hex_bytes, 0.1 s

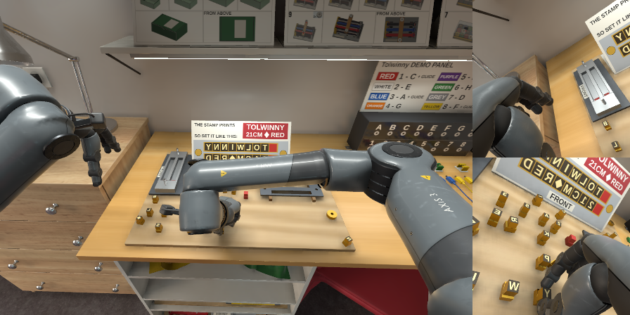R -39 512 355, 0 100 1, 40 -1 91, 2, tips 17 34 124, 25 60 125, 6 44 75, -13 40 67. L -301 311 385, 0 100 0, 18 0 -98, 96, tips 17 13 122, 29 -106 123, 6 -107 125, -18 -107 121. Base. Head -11 38. Camera 1423, 0 61 79, 100 0 0

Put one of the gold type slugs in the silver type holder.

80480478E800800800FE98008008007FD7F47F8800800800800800800800800800800800800000800800800800800800800800800800800800800800800800800
